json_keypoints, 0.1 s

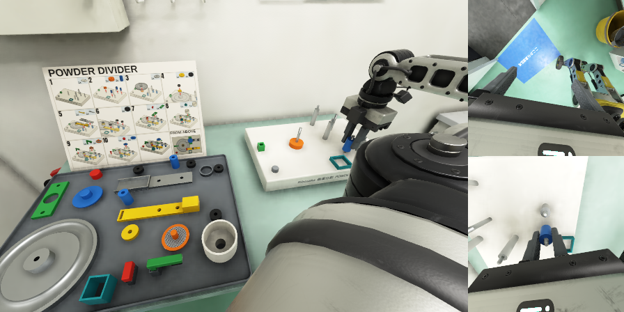R 138 -612 91, 0 0 -100, -90 43 0, 23. L 215 440 197, 0 0 -100, 0 -100 0, 110. Base. Head -47 42. Camera 97 -61 422, 51 -55 -67, -73 -68 0
{"right": {"points": [138.2, -612.3, 211.3, 157.2, -621.6, 91.2, 118.6, -603.2, 91.3]}, "left": {"points": [215.2, 439.7, 317.5, 215.2, 374.9, 197.4, 215.2, 504.9, 197.6]}, "base": [0.0, 0.0, 0.000], "head": [-0.823, 0.732]}

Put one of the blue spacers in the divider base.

{"right": {"points": [138.2, -612.3, 206.5, 146.9, -616.7, 86.4, 128.9, -608.1, 86.5]}, "left": {"points": [214.9, 439.7, 317.5, 215.0, 374.9, 197.4, 215.0, 504.9, 197.6]}}
